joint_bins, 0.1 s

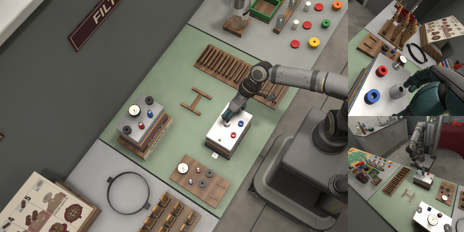R joints 57 -5 66 111 43 57 -78, 410 172 955, 0 0 -100, 36 93 0, 63, tips 13 2 106, 17 77 106, 3 78 105. Torso joints 430. Base. Camera 220 682 2215, 28 -28 -92, -83 -56 -8

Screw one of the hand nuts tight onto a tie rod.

102 149 130 122 88 110 171 161 128 130 128 128 126 128 128 128 128 128 128 128 128
